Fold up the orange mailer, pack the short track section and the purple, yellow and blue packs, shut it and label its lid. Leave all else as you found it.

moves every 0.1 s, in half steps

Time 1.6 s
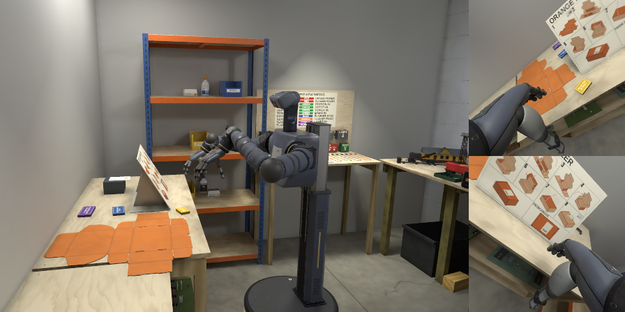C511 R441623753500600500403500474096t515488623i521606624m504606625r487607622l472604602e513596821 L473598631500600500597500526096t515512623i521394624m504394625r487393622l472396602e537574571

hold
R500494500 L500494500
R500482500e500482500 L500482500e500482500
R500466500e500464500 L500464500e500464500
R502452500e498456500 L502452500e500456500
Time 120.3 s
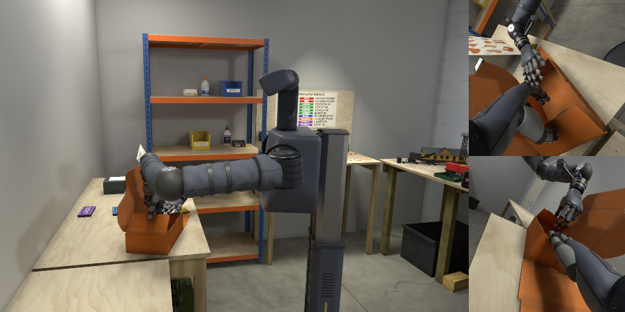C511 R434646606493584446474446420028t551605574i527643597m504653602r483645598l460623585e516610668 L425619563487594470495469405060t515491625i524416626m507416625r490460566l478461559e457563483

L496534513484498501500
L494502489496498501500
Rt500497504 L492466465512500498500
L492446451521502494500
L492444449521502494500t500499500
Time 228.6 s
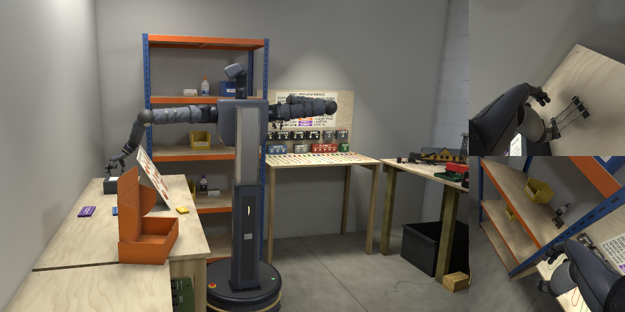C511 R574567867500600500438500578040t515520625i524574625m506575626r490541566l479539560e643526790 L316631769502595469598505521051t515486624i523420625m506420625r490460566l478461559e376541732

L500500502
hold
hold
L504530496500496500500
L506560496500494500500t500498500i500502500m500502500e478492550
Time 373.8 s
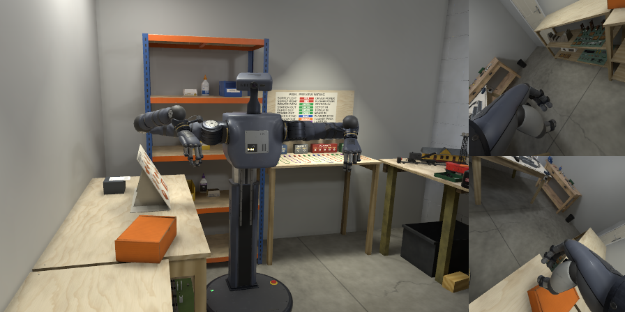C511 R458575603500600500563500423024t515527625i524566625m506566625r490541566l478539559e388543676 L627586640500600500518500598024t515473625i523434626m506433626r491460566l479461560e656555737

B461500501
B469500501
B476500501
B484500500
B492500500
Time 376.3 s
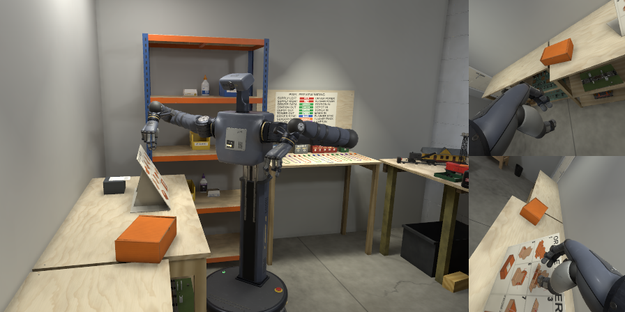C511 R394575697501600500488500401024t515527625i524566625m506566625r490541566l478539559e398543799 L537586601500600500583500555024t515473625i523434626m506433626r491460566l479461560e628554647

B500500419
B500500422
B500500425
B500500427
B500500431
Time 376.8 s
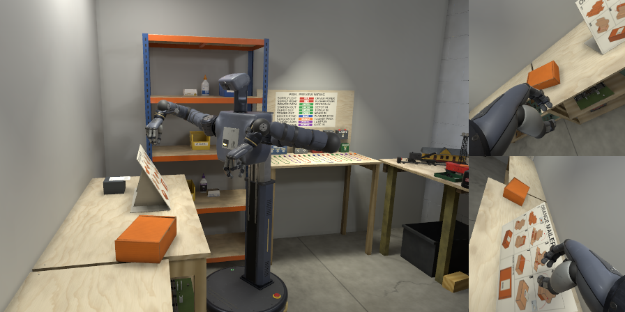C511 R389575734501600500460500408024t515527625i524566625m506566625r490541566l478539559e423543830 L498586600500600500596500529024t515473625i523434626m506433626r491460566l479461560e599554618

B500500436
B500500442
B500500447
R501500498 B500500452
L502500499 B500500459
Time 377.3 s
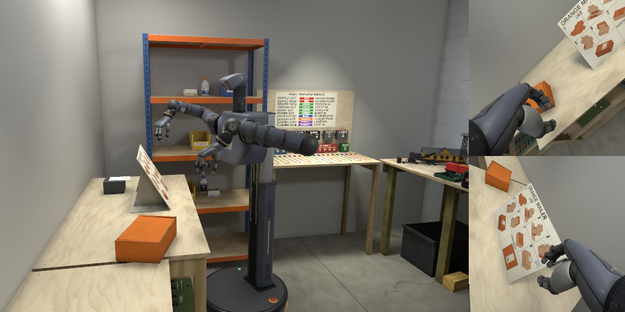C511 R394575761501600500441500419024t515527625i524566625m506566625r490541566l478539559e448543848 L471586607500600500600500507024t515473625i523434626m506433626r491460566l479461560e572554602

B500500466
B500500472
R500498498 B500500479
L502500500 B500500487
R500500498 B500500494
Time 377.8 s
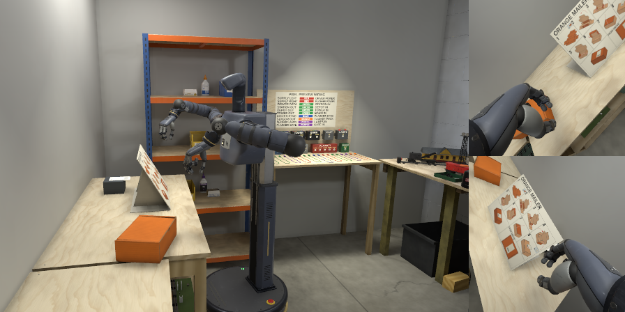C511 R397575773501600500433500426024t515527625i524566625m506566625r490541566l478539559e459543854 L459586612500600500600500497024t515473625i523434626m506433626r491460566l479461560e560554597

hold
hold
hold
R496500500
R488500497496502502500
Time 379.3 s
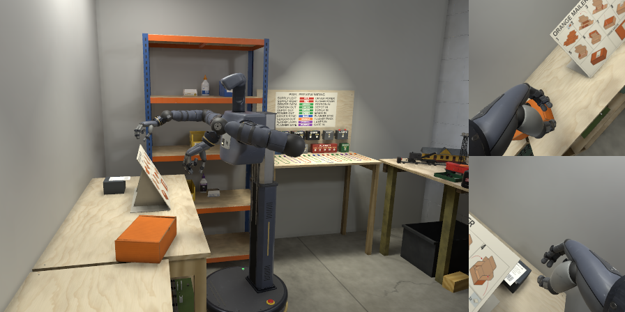C511 R356575767468586461424452456024t515527625i524566625m506566625r490541566l478539559e449548851 L459586612500600500600500497024t515473625i523434626m506433626r491460566l479461560e560554597

R425516506471508527500
R437522506471502527500
R451528505473496525500
R465534506476492522500
R481538504478488520500
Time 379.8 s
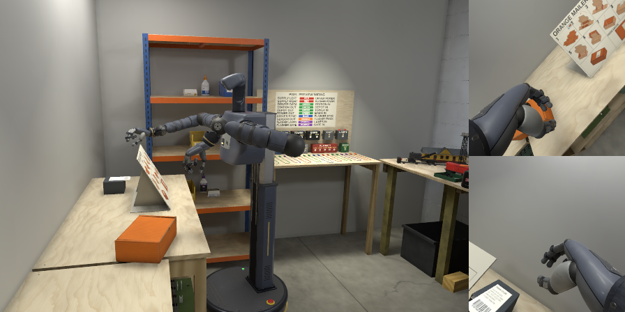C511 R342582767452565441438427470024t515527625i524566625m506566625r490541566l478539559e442552849 L459586612500600500600500497024t515473625i523434626m506433626r491460566l479461560e560554597

R496542500480484516500
R508544499482480514500
R521548496485478511500
R528548497489478507500
R534544497491478505500
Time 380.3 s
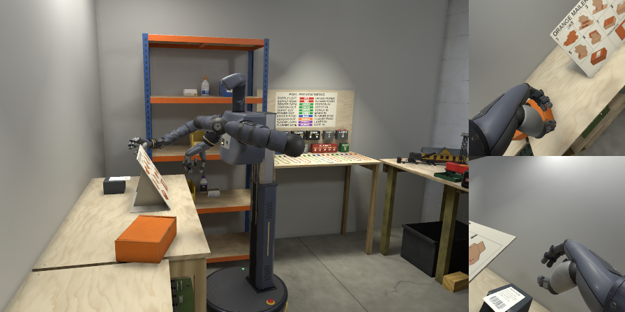C511 R347594766460551424452417470024t515527625i524566625m506566625r490541566l478539559e438558846 L459586612500600500600500497024t515473625i523434626m506433626r491460566l479461560e560554597

R534538499492480503500
R530532499492482501500
R524524500494486501500
R518518500498490500500
R510510499
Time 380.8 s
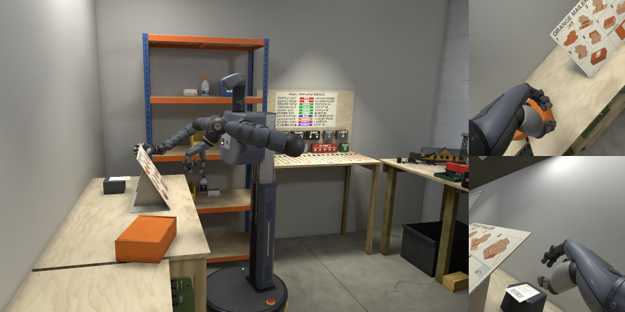C511 R354601766470546417457415469024t515527625i524566625m506566625r490541566l478539559e437561845 L459586612500600500600500497024t515473625i523434626m506433626r491460566l479461560e560554597

R504504500500498500500
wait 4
R500498500
hold
R502498502
hold
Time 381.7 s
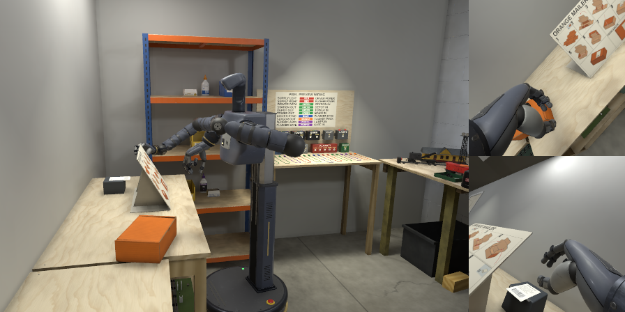C511 R354601766470546416458415469024t515527625i524566625m506566625r490541566l478539559e437561845 L459586612500600500600500497024t515473625i523434626m506433626r491460566l479461560e560554597

R500500500
hold
R498508498
R495536489
R494562481e484548482
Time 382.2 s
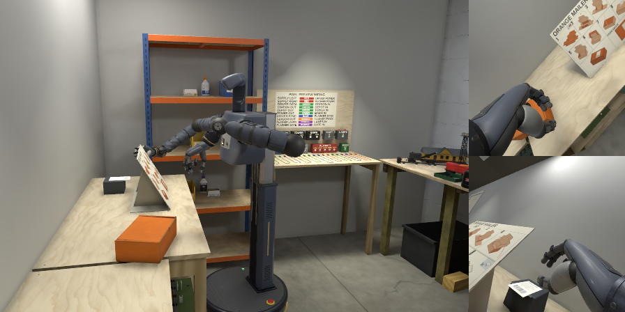C511 R354606764470546416458415468024t515527625i524566625m506566625r490541566l478539559e435564844 L459586612500600500600500497024t515473625i523434626m506433626r491460566l479461560e560554597

R490570477e482552478
R489570473
R485562466500502500500
R486558460 L500500500
R483548452
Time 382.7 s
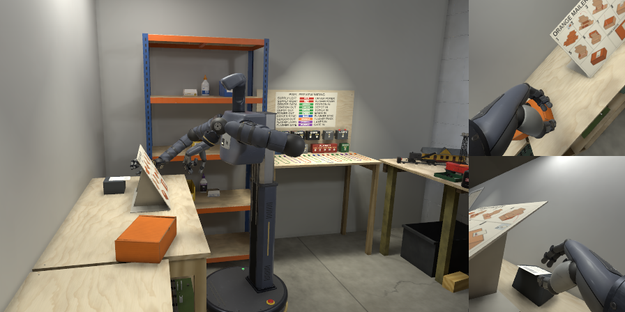C511 R350624755470546416457415469024t515527625i524566625m506566625r490541566l478539559e429578836 L459586612500600500600500497024t515473625i523434626m506433626r491460566l479461560e560554597

R481536450
R489518471
hold
hold
hold
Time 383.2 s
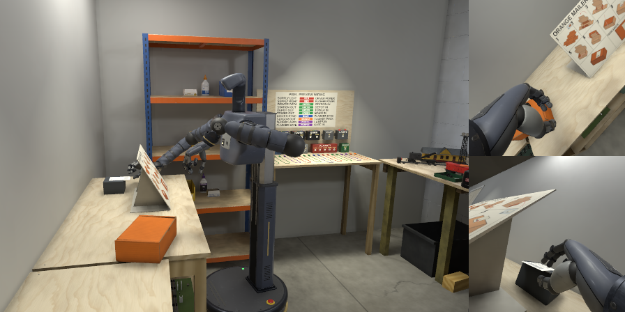C511 R348627750469546417457415469024t515527625i524566625m506566625r490541566l478539559e427584832 L459586612500600500600500497024t515473625i523434626m506433626r491460566l479461560e560554597

R500500500
hold
R498502498
hold
hold
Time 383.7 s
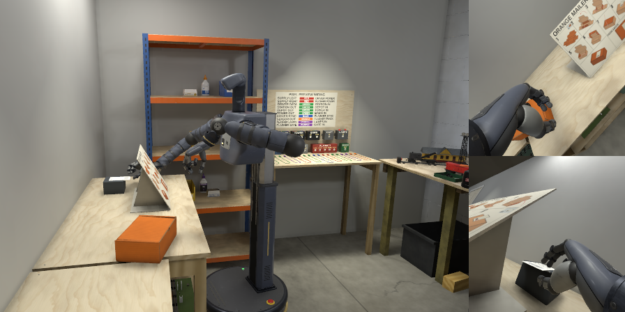C511 R348627750469546417457415469024t515527625i524566625m506566625r490541566l478539559e426584831 L459586612500600500600500497024t515473625i523434626m506433626r491460566l479461560e560554597

R494502481
R488504463
R486504460
R487502469t500506500i500496500m500496500
R492500481i500495500m500495500
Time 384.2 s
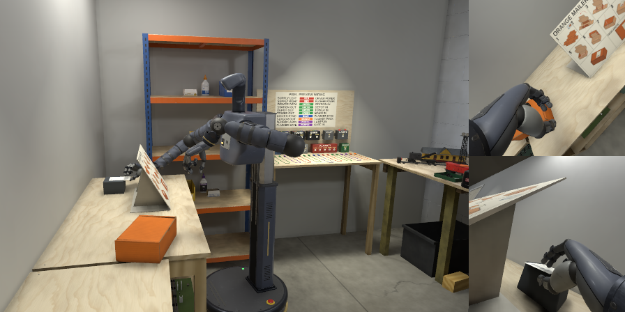C511 R345628741470546417457415469020t515529625i524565625m506564625r490541566l478539559e424587827 L459586612500600500600500497024t515473625i523434626m506433626r491460566l479461560e560554597

R497502492i500495500m500495500
R500502498t500506498m500498499
Rt501516495i499493498m500493497r500500498l501501498
Rt499500500i500499500m500499500r500499501l501500500
R500500498t499499501i500497500m500498501
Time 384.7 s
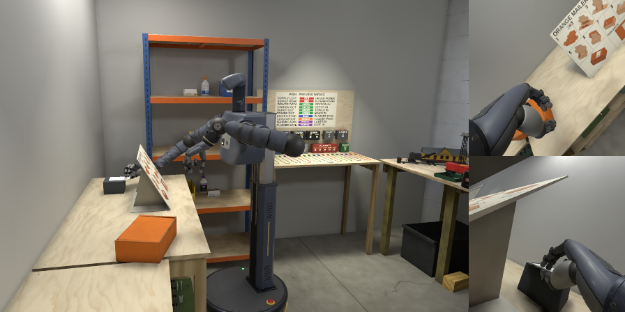C511 R345628741469546417457415469005t515539623i523558625m506559624r491540565l479539559e423588826 L459586612500600500600500497024t515473625i523434626m506433626r491460566l479461560e560554597

Rt499492502i501498501m500503501
hold
Ri500495500
Ri500495500
Ri500495500
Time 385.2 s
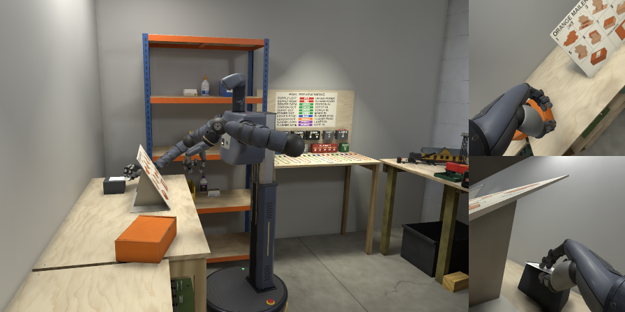C511 R345628740469546417457415469009t515533624i524553626m506562625r491540566l479539559e423588826 L459586612500600500600500497024t515473625i523434626m506433626r491460566l479461560e560554597

Rt502516495i498494497m500493497r500501498l500500499
Rt503528489i497489494m499487494r500500497l500500498
Rt502520493i497493496m499491497l500500497
Ri498491496m499492497r500500497
Ri497489495r500500497l500500497
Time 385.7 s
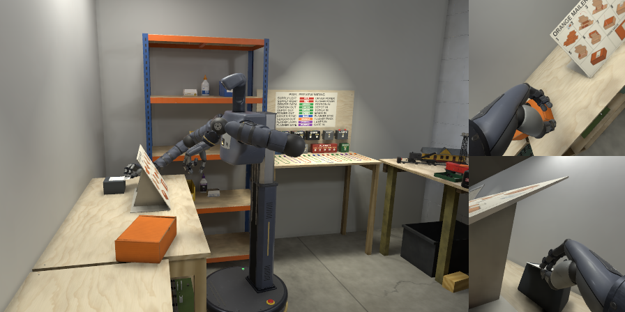C511 R345628740469546416457415469000t515542622i523552625m506558624r491540563l479539557e423588826 L459586612500600500600500497024t515473625i523434626m506433626r491460566l479461560e560554597

Rt502516493i497488495m500491496l500501498
Rt503518493i497488495m500490496r499501498 L500500500
Rt503519492i497487495l500501499
R498504502t503520491i498487494m499489495r499501498l500501499 L498500500
Rt503521490i497486493r500501498 L498500500
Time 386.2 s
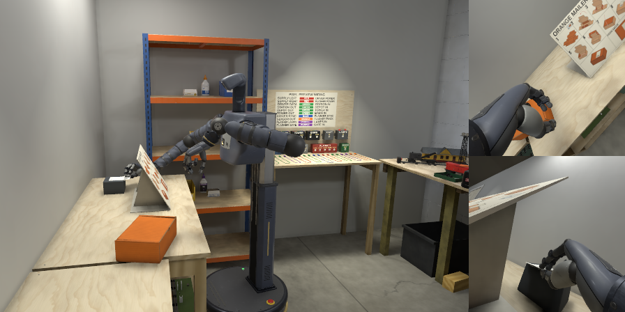C511 R345628741469545416457415469000t515542623i524551625m506557624r490541560l478541554e423588826 L459586612500600500600500497024t515473625i523434626m506433626r491460566l479461560e560554597

R498498500
R500490500t503523489m500488494r500501499l500500499
R500480502t504525488r500501499
R500470502r500501498l500501498
R502458504t504527486i493487494m498489494
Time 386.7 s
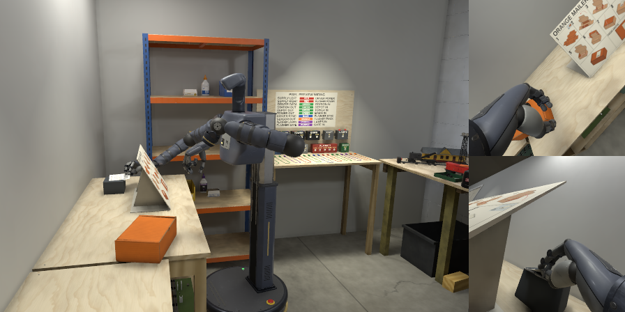C511 R345623741469546417457415469000t514544622i526548623m507555623r490542558l478541552e424586828 L459586612500600500600500497024t515473625i523434626m506433626r491460566l479461560e560554597

R503444506t504522489i494489495m498490495r500501498
R503432508
R505424511t507521489i497487493l500500499
R508422519
R510426523
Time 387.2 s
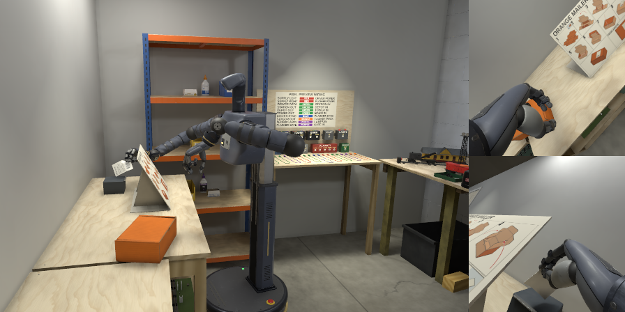C511 R346603744469546417457415469000t514544622i524549624m506555623r490543556l478542551e427575836 L459586612500600500600500497024t515473625i523434626m506433626r491460566l479461560e560554597

R506454517
hold
hold
R498500498498500500500
hold
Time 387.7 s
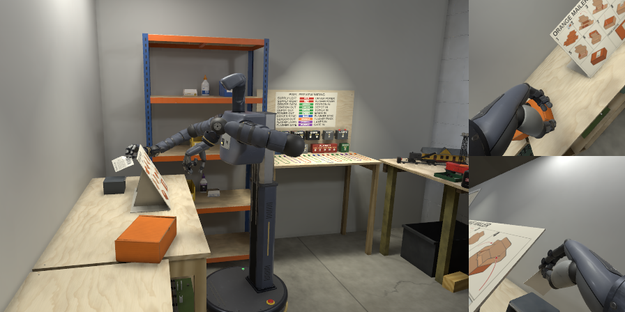C511 R346600746469546416457415469000t514544622i524549624m506555623r490543556l478542551e428572838 L459586612500600500600500497024t515473625i523434626m506433626r491460566l479461560e560554597

R502500500
hold
hold
R500490542
R503480585498498498500
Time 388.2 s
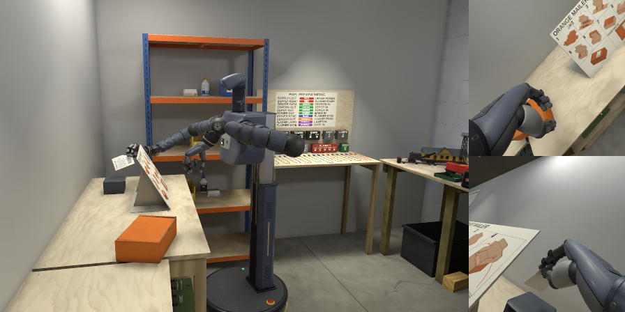C511 R346598752469545416457415470000t514544622i524549624m506555623r490543556l478542551e430570839 L459586612500600500600500497024t515473625i523434626m506433626r491460566l479461560e560554597

R510474604498494498500
R516474600496492498500t508524488i495487494m500488494
R525472591494492497500t508527485i495485492m499486492
R536470584494494497500t508531482i493484491m499485491
R551466576496494500500t508532480i492484491m499484490
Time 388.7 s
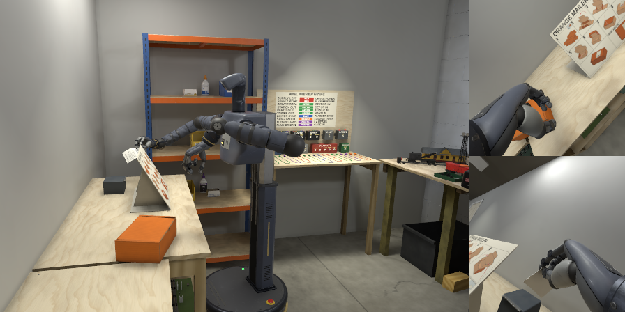C511 R354590777475543413457415471000t513544622i524549624m502554623r490543556l478542551e439558847 L459586612500600500600500497024t515473625i523434626m506433626r491460566l479461560e560554597

R566466567496492500500t510532480i494482490
R577464552494492497500
R584466541494492497500e556442518
R588466529496492498500t509531481i495480489e555440512
R590466521494492497500e556442508
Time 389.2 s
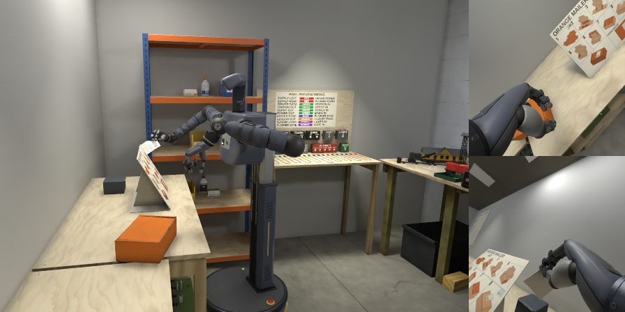C511 R376581790482540410457414471000t514545621i523550624m505554623r490543556l478542551e453541852 L459586612500600500600500497024t515473625i523434626m506433626r491460566l479461560e560555597

R592468507494492497500e550440501
R591466493494492499500e549444497
R582472464496490498500e543458496
R567476436496490498500
R551482417494492497500
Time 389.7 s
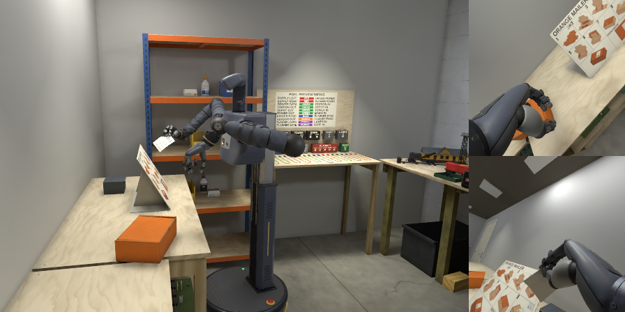C511 R398573781489536407458414472000t514545621i523549624m505554623r490543556l478542551e466528852 L459586612500600500600500497024t515473625i523434626m506433626r491460566l479461560e560554597

R537486409494492499500
R528490404496492500500
R522494404
R518496401498498500500
R514496401
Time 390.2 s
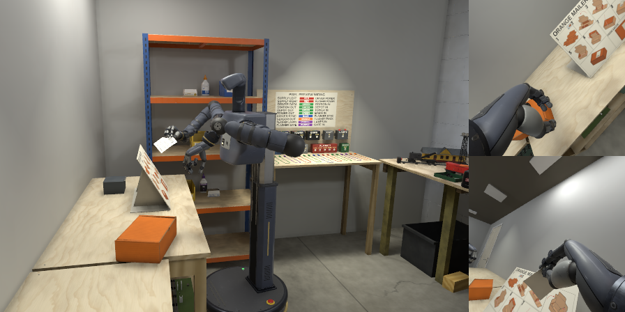C511 R405571754494533406458413473000t514545621i523549624m505554623r490543556l478542551e462533852 L459586612500600500600500497024t515473625i523434626m506433626r491460566l479461560e560554597

R510496401
R506498406
R504498440
hold
hold
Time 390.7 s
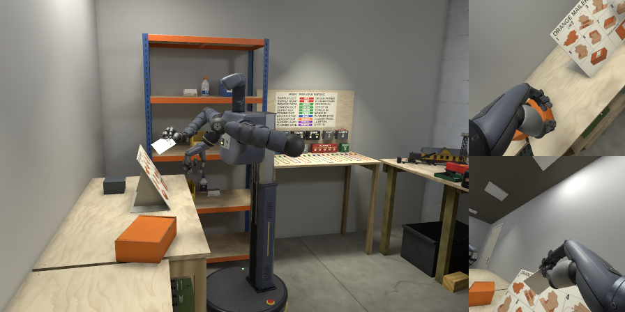C511 R407570738494533406458413473000t514545621i523549624m505554623r490543556l478542551e452544852 L459586612500600500600500497024t515473625i523434626m506433626r491460566l479461560e560554597

hold
hold
hold
B500500501
B500500506
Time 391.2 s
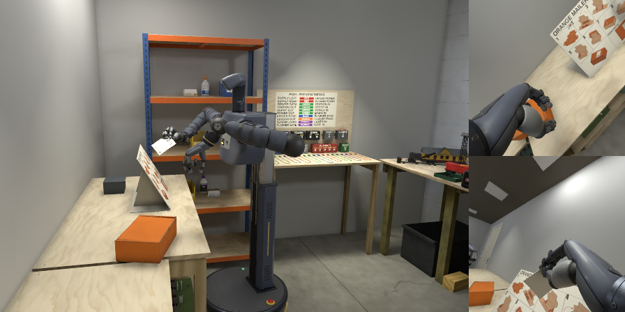C511 R406570738494533406458413473000t514545621i523549624m505554623r490543556l478542551e452543852 L459586612500600500600500497024t515473625i523434626m506433626r491460566l479461560e560554597

R500500500 B500500513
B500500521
R500500498i495479488 L502500498 B500500528
B500500535
R500500498 B500500541
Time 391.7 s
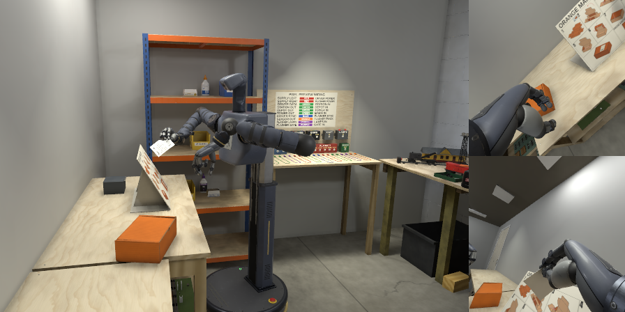C511 R406570727503533406461413469000t514545621i523550624m505554623r490543556l478542551e442544846 L472586607500600500600500507024t515473625i523434626m506433626r491460566l479461560e571555602

B500500547
B500500552
B500500557
L503500499 B500500563
B500500568
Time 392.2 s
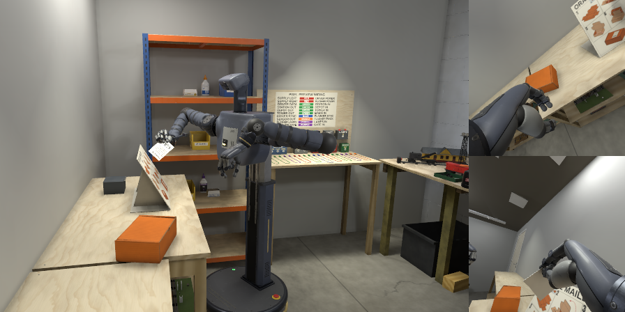C511 R409570703524533408469413461000t514545621i523550624m505554623r490543556l478542551e419544828 L499586600500600500596500529024t515473625i523434626m506433626r491460566l479461560e597555616

R503498499 B500500571
B500500574
R500500500 B500500577
Rt510530482 B500500580
R500500500 B500500582
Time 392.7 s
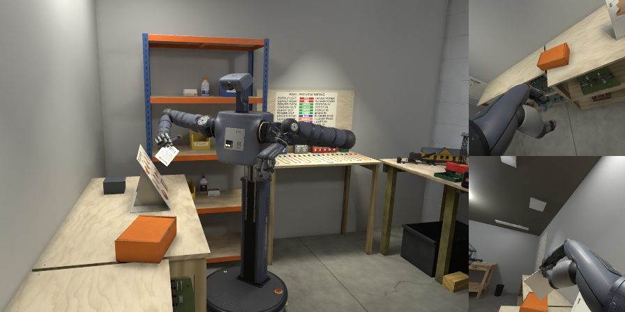C511 R421570673549533419482413454000t514545621i523550624m505554623r490543556l478542551e395544796 L538586601500600500583500555024t515473625i523434626m506433626r491460566l479461560e625555644

B500500583
B500500583
B500500583
B500500583
B500500581
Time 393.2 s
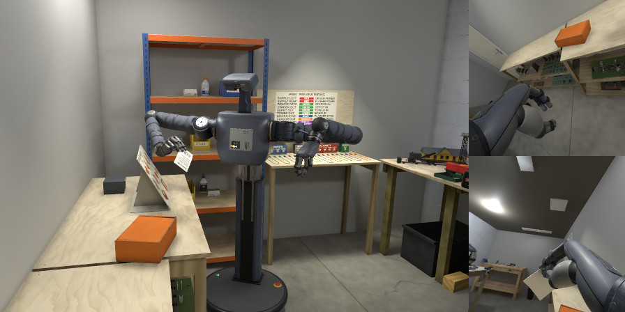C511 R444570646572533439497413450000t514545621i523550624m505554623r490543556l478542551e379544755 L577586614500600500562500579024t515473625i523434626m506433626r491460566l479461560e646555683

B500500579
B500500577
B500500574
B500500570
B500500566
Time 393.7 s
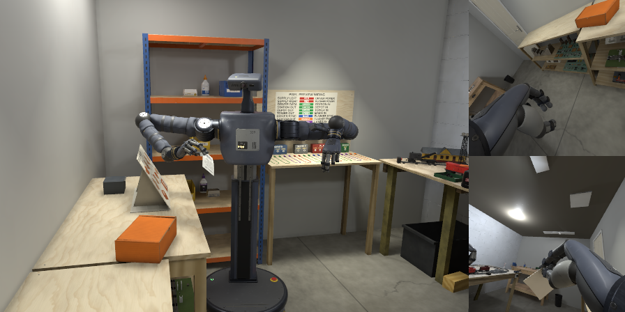C511 R470570630586533461511413451000t514545621i523550624m505554623r490543556l478542551e378544715 L606586636500600500537500593024t515473625i523434626m506433626r491460566l479461560e654555722

B500500562
B500500557
B500500551
L498500500 B500500545
B500500539
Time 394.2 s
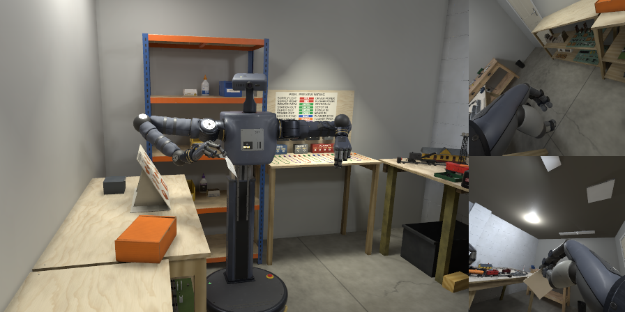C511 R490570623592533479520413455000t514545621i523550624m505554623r490543556l478542551e384544686 L623586656500600500518500598024t515473625i523434626m506433626r491460566l479461560e652555752

R498500500 B500500532
L500500498 B500500526
B500500519
R498500500 B500500512
L498500500
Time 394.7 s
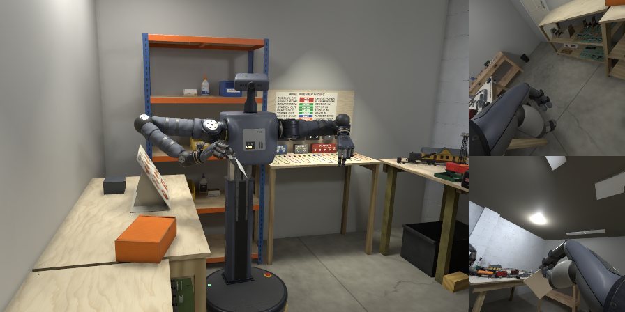C511 R498570621594533486524413456000t514545621i523550624m505554623r490543556l478542551e388544675 L628586664500600500510500599024t515473625i523434626m506433626r491460566l479461560e650555764

hold
Ri495478487
hold
hold
hold
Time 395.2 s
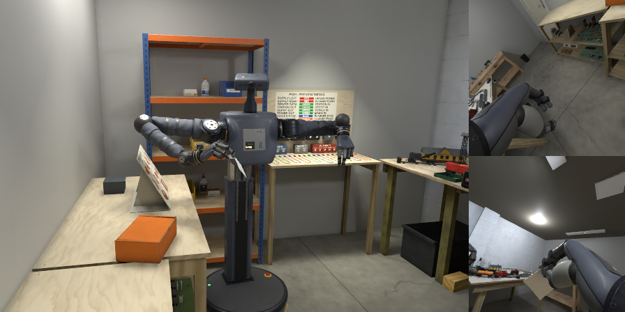C511 R498570621594533486524413456000t514545621i523549624m505554623r490543556l478542551e388544675 L628586664500600500510500599024t515473625i523434626m506433626r491460566l479461560e650555764

B504500500
B511500500
B520500500
B528500499
B536500499
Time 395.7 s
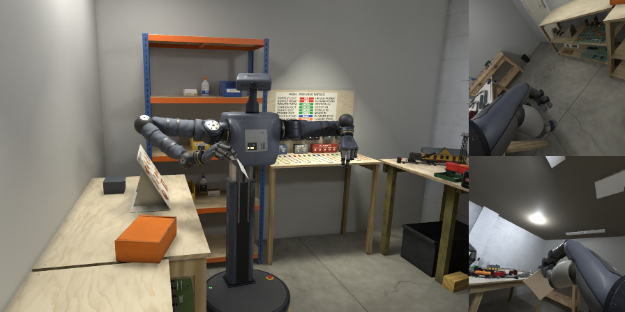C511 R501570612594533486524413456000t514545621i523549624m505554623r490543556l478542551e391544667 L631586655500600500510500599024t515473625i523434626m506433626r491460566l479461560e653555756

B543500499
B549500499
B555500499
B560500498
B564500498
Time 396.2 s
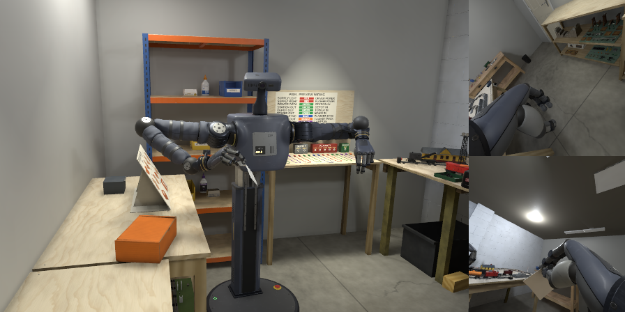C511 R510570584593533486524413456000t514545621i523549624m505554623r490543556l478542551e399544641 L640586626500600500511500599024t515473625i523434626m506433626r491460566l479461560e662555729

B567500498
B569500498
B570500498
B569500498
B568500498
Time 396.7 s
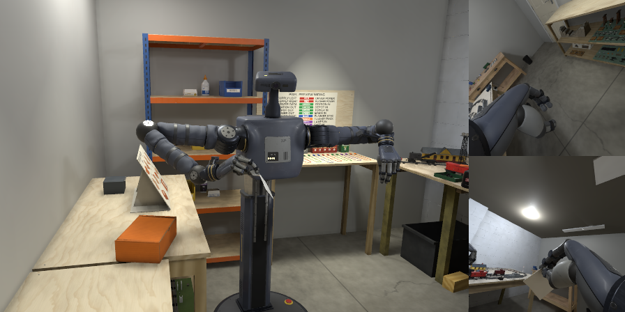C511 R521570547593533485523413456000t514545621i523549624m505554623r490543556l478542551e411544606 L652586589500600500512500599024t515473625i523434626m506433626r491460566l479461560e674555692

B566500498
B562500499
B557500499
B552500499
B547500499
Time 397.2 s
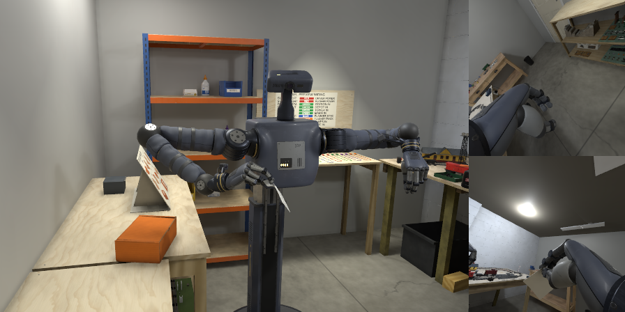C511 R531570517593533485523413456000t514545621i523549624m505554623r490543556l478542551e421544575 L661586558500600501512499599024t515473625i523434626m506433626r491460566l479461560e684554660

B540500499
B532500499
B523500499
B515500500
B507500500
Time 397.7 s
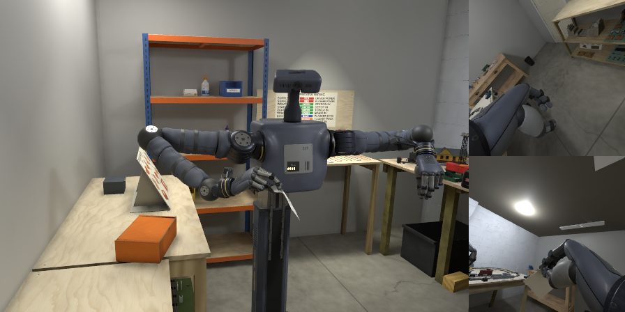C511 R535570504593533485523413456000t514545621i523549624m505554623r490543556l478542551e425544561 L665586544500600501512499599024t515473625i523434626m506433626r491460566l479461560e689554644

B501500497
B499500492
B500500484
B500500477
Rt511529482i494477486 B500500470
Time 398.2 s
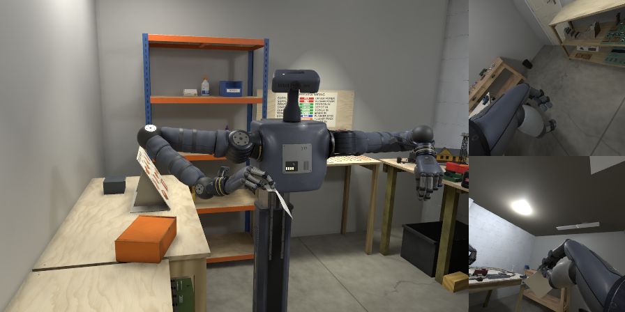C511 R529570505592533479521413455000t514545621i523549624m505554623r490543556l478542551e423544566 L661586539500600500518500598024t515473625i523434626m506433626r491460566l479461560e691555638

R498500500 L498500498 B500500463
B500500456
B500500450
R498500500 B500500445
L500500498 B500500440
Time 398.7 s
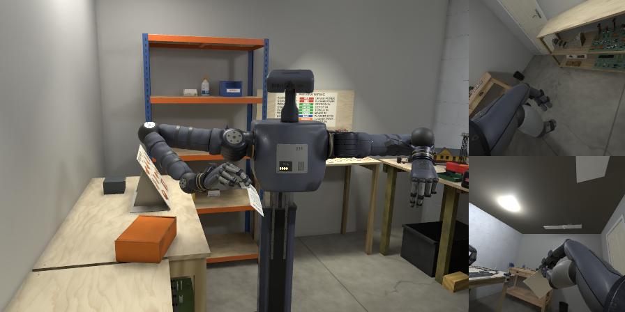C511 R509570512587533463512413452000t514544621i523549624m505554623r490543556l478542551e418543590 L646586520500600500536500593024t515473625i523434626m506433626r491460566l479461560e693554614

B500500435
B500500431
L498500501 B500500427
B500500424
B500500421
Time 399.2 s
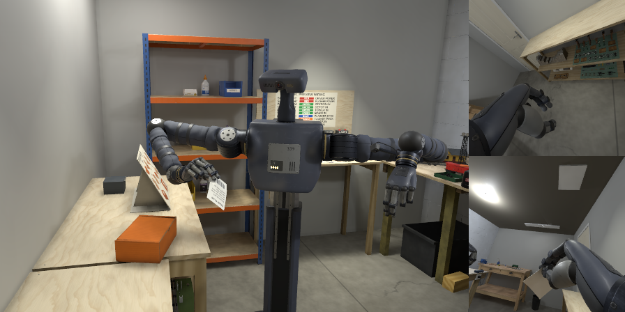C511 R484570528573533440498413450000t514544621i523549624m505554623r490543556l478542551e417543627 L617586498500600500560500580024t515473625i523434626m506433626r491460566l479461560e688554576

B500500419
B500500417
B500500417
B500500417
B500500418
